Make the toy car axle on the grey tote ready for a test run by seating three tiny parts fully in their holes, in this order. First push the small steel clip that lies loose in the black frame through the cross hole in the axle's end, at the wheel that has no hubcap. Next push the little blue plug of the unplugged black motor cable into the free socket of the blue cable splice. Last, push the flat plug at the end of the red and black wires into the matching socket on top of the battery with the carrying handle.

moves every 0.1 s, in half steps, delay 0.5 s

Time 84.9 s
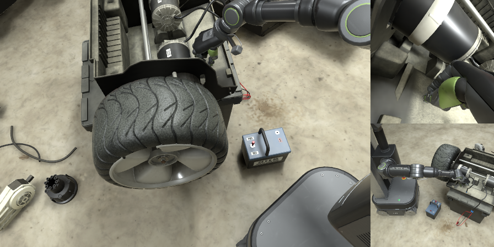C562 R504686400511599501402510516000t517541613i520560612m507550570r488546563l474544558e583612356

R511494499504524521500
R511496499504524521500
R511496499503520519500
R508496498503516514500
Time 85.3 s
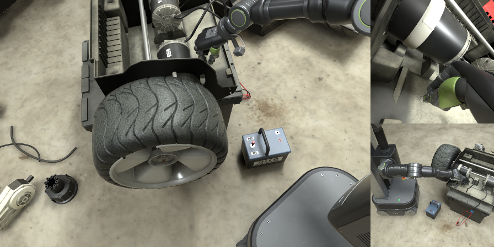C562 R505683400500600503404499527000t516540613i520560612m507550570r488546563l474544558e589605357

R506498499502510508500
hold
hold
hold
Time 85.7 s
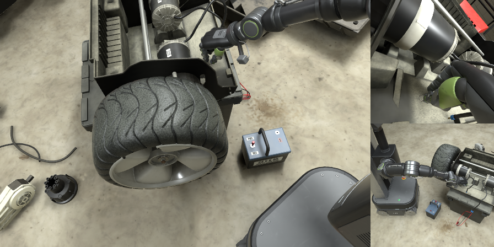C562 R506683400487599506410485542000t516540613i520560612m507550570r488546563l474544558e592600356

Rt504501500i499506501m500500501
Rt523508497i499525501m499500512r500500506l500500501
Rt539522486i503551492m498525536r499508526l499501512
Rt539534473i508562479m498567534r496541542l492520532
Rt521541464i508549476m499583510r494577525l486554528
Rt499536468i507526481m500564489r495576500l485563509
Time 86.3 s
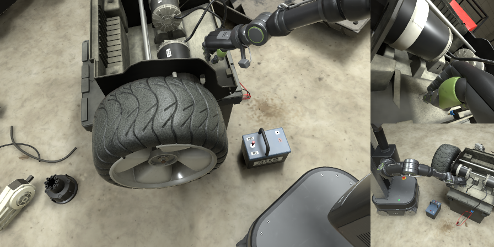C562 R507683400483598507413482546000t516540613i520560612m507550570r488546563l474544558e592598355

Rt494521480i503508492m501530484r497547484l489547491
Rt495507494i501500499m500508494r500515489l497519489
Rt498494505i496484513m500484509r500499500l499504496
Rt493483511i493456520m499445513r502462514l502484508
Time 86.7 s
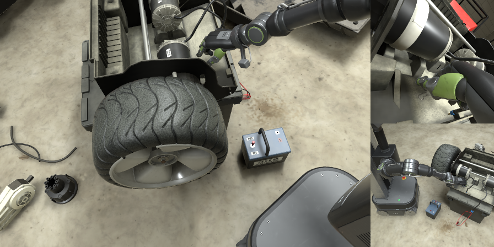C562 R507683400484598507413482546021t560565596i523614603m504590612r486565601l472551582e592598355

Rt484473510i494437515m501421487r504428498l508454507
Rt474466503i498445505m502435466r506428469l513440485
Rt474470498i500469497m502468464r505457461l512455471
Rt482481495m501492481l509481473
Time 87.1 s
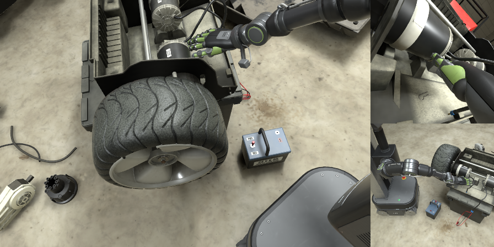C562 R507683400484598507413482546023t558591571i527626594m505635596r482628593l458608582e592598355

Rt490491495i500496499m500499493
Rt494496496r500499495l501499495
R499500498t498499499r500500496l500499496
R499506498t499500500i500499500l500500496
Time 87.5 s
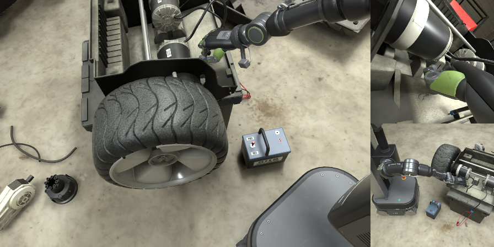C562 R507683400484598507413482546000t538562581i521560612m506553583r487551583l467552581e592598355

R501512497t499500499i500498499l500500498
R501516497
R502516499
R500512500499502503500
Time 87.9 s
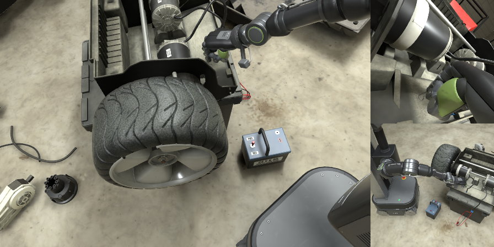C562 R507683400484598507413482546000t524547577i521555610m506550571r488546566l473544561e592598355

R502506499i500501500
R499502498500500500500
hold
R499498498
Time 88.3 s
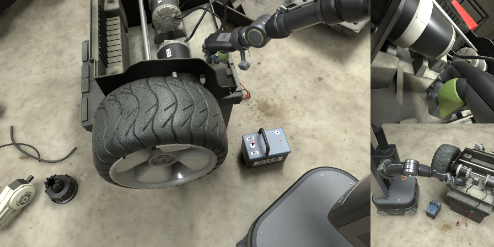C562 R507686400484598507413482546000t523545576i521552610m506550571r488546564l473543558e592600356

hold
hold
hold
R499500498
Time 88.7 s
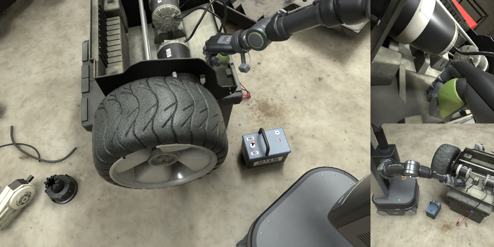C562 R507687400483598507413482546000t523545576i521552609m506550571r488546564l473543558e592601356

R502502499
R502504499
hold
R499502498
hold
Ri499502501
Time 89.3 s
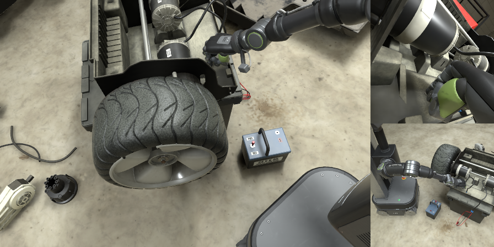C562 R507687400483598507413482546000t523545576i521552609m506550571r488546564l473543558e592601356

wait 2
R502502499
R503500501
R506500504
R508500507
R510498511
R510498511
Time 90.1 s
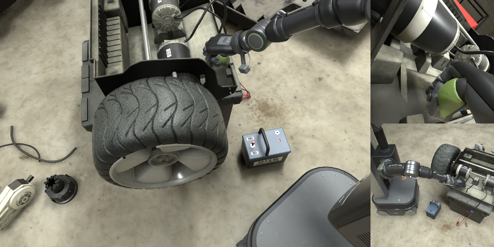C562 R508688400483598507413482546000t523545576i521553610m506550571r488546564l473543558e592601356

R508500512
R506500512
R505500513
R500496513i500499500
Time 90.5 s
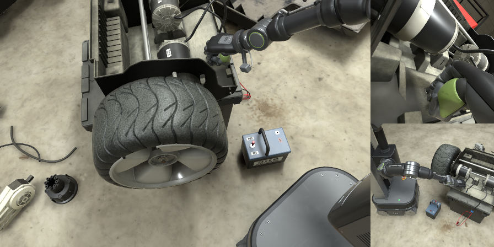C562 R509688401483598507413482546000t523546576i521554610m506550571r488546564l473543558e593602357

R501498511
R505498506
R508498503
R509498500
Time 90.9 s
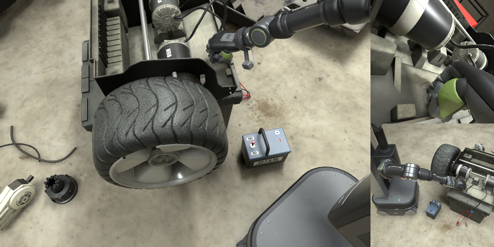C562 R510688404483598507413482546000t523546576i521554610m506550571r488546564l473543558e595603358

hold
R504500500
R502500499
hold
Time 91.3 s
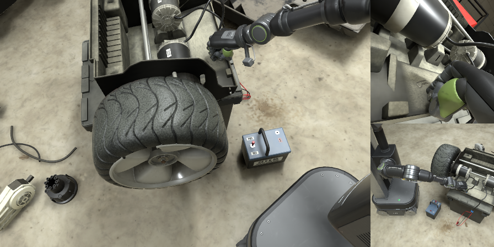C562 R511688406483598507413482546000t523546576i521553610m506550571r488546564l473543558e596605359

Ri500498499
hold
R500498500
R502480499i500500501
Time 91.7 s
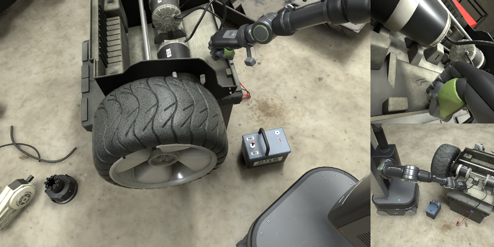C562 R512688406483598507413482546000t523546576i521554610m506550571r488546564l473543558e597604359

R505456502
R504452500i500499500
hold
Ri500499500
hold
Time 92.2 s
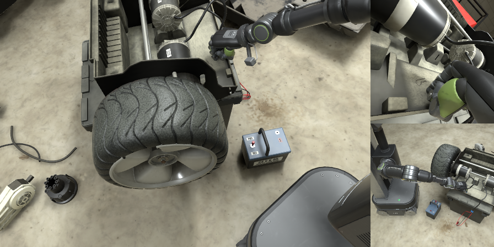C562 R512688406483598507413482546000t523546576i521553610m506550571r488546564l473543558e597604359

hold
R500496500
hold
R500496500500498496500
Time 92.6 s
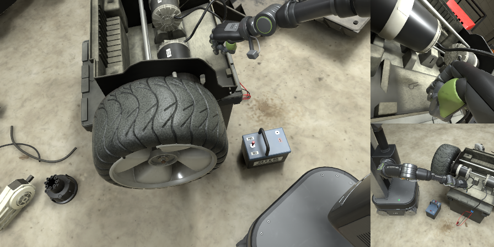C562 R513681406483598507413482546000t523546576i521553610m506550571r488546564l473543558e599600358

R497494499498496487500
R495494498495492478500
R494492501495488471500
R494492501494486467500
R496492500494488465500
R495492498494488470500
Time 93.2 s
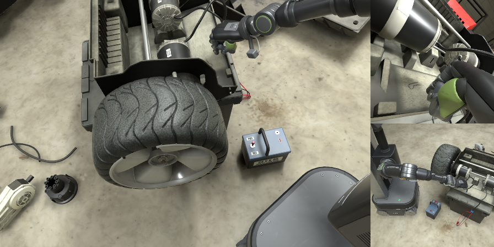C562 R513681406487599506412485545000t523546576i521553610m506550571r488546564l473543558e598600358

R496494497495490476500
R496494497497494486500
hold
hold
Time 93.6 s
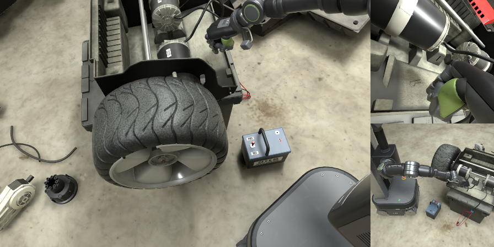C562 R512680406508600501408507537000t523546576i521553610m506550571r488546564l473543558e590602356

hold
hold
hold
Rt500500504i499506501
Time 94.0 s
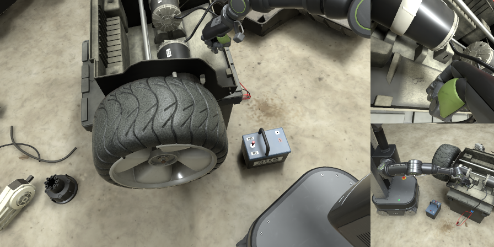C562 R512679406519598499407518533000t523546576i521553610m506550571r488546564l473543558e585604355

Rt498494520i498518503
Rt495474535i497535502
Rt494456532i497537499l501500500
Ri498532496
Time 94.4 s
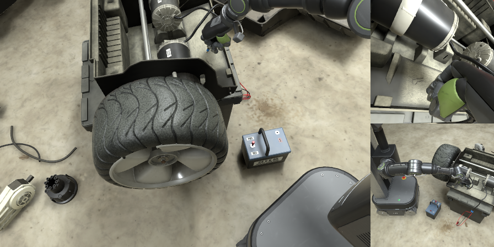C562 R512679406519598500407518533000t523546576i521553610m506550571r488546564l473543558e584604355

Rt498473505
Rt500487500
hold
Rt500501500i500497501
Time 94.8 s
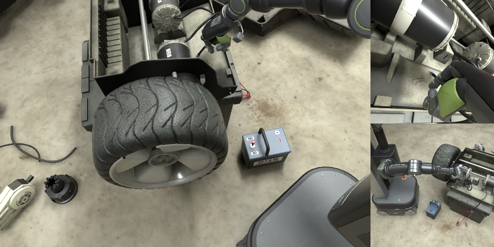C562 R512679406519598500407518533024t518526609i518582613m506550571r488546564l473543558e585604355

Rt500508499i500493501
Rt500511495i501489495
Rt500510491i501490491
Rt502511485i502490487
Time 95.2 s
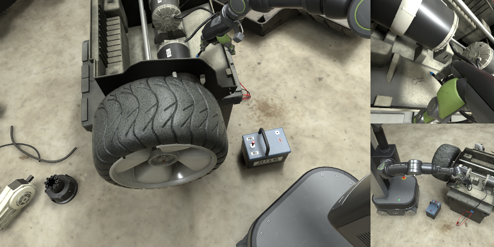C562 R512679406519598500407518533059t517499614i517599609m506550571r488546564l474543558e585604355

Rt502511488i502491492
Rt501510492i501491496
Rt500510497i501491499
Rt500511499i501495500
Rt500510499i501495499
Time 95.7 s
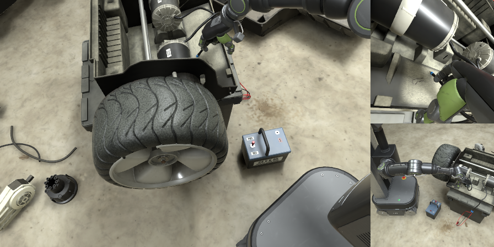C562 R512679406519598500407518533040t517512608i518585604m506550571r488546564l474543558e585604355

Rt500504500i500499500
Rt500496499i500496499m500499498r500500499l500500499
Rt500497500i500497500m500500499r500499500l500501500
Rt500501500r500500501
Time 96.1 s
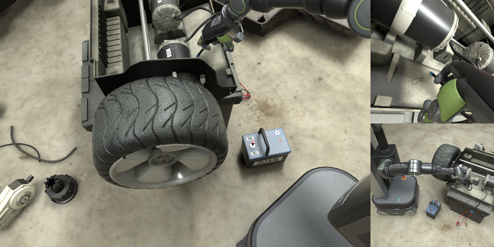C562 R512679406519598500407518533024t518523598i520575598m506550571r488546564l474543558e585604355

Rm500500501r500500501
Rt500503500
Rt500501499i500497499m501500500r500500499l500500499
Rt500501500i500499500l500499500
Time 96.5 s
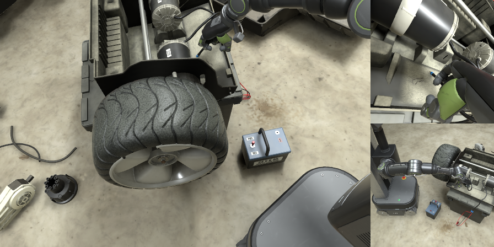C562 R512679406519598500407518533015t518530597i520571598m506550571r488546563l474543558e585604355

Rt500501499i500499499
Rt500501500i500501500
Rm499500500
hold
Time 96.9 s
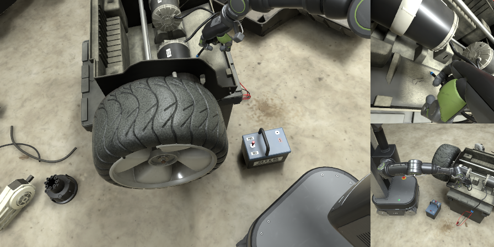C562 R512679406519598500407518533011t519532597i521568597m507550570r488546563l474544558e585604355

hold
R494512492497488499500
R483524484494478496500
R478532480493470495500
R477528480494470496500
R482526482495474498500
R486522485495480498500
R490512489497488499500
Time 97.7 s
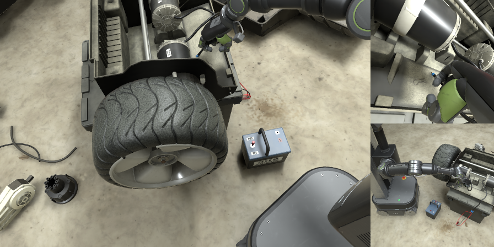C562 R511681405520598499405520526011t519532597i521568597m506550570r488546563l474543558e583608355

hold
hold
hold
hold
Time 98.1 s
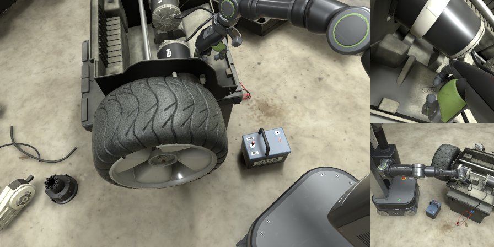C562 R507687401523597499403523507011t519532597i521568597m506550570r488546563l474543558e577618354

R502502499499500498500
R504508498
R504510496499500498500
R505508497499500498500
R504504498
R502504499
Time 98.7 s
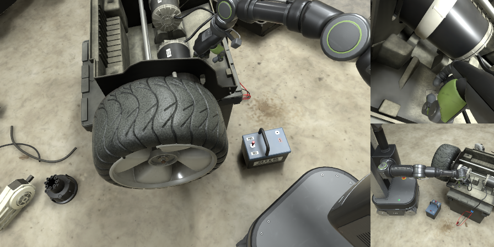C562 R506688401523597499403523505011t519532597i521568597m506550570r488546563l474543558e576619354

R500502500
R500504500
R501504497
R501504497
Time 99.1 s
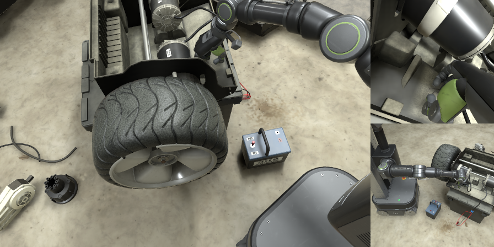C562 R507690401524597498403524505011t519532597i521568597m506550570r488546563l474543558e576620354

R502504499
R502506499
R502508499
hold
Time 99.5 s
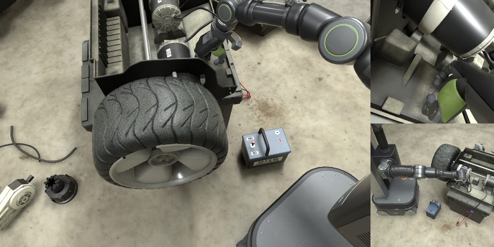C562 R507691401524597498403524505011t519532597i521568597m506550570r488546563l474543558e576621354

R500498500
R502498499i499502502l500501500
hold
hold
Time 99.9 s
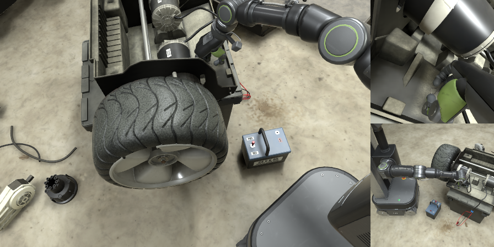C562 R507691401524597498403524505011t519532597i521568596m506550570r488546563l474543558e576621354

hold
hold
hold
hold
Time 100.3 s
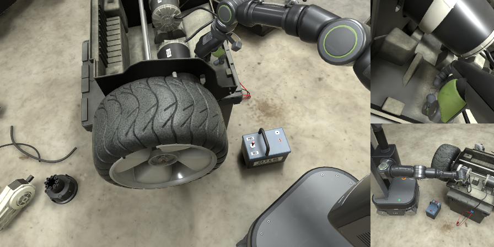C562 R507691401524597498403524505011t519532597i521568597m506550570r488546563l474544558e576621354

R502502499
hold
hold
hold
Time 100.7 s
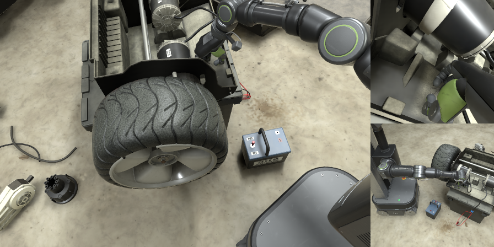C562 R507691401524597498403524505011t519532597i521568597m506550570r488546563l474544558e576621354

hold
R504504500501500502500i499502501
R507504501502500504500
R511502504
